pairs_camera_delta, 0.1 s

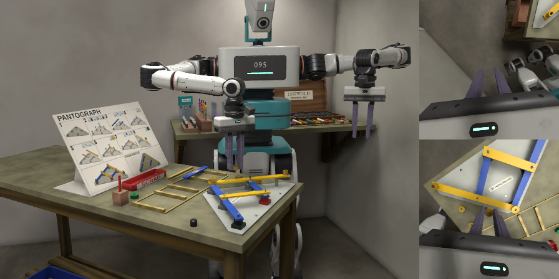R 84 87 1213, 2 98 21, -93 10 -36, 24. L 527 -17 1269, 2 98 22, -94 -6 33, 31. Base. Camera 435, -2 -98 -22

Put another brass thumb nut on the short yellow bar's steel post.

R: position x=-11 y=-2 z=-45 rotation rx=-0.4 ry=-17.4 rz=-3.9 grip=-24 | L: position x=+0 y=+0 z=+0 | base forward=+0 left=+0 turn_left=+0.0
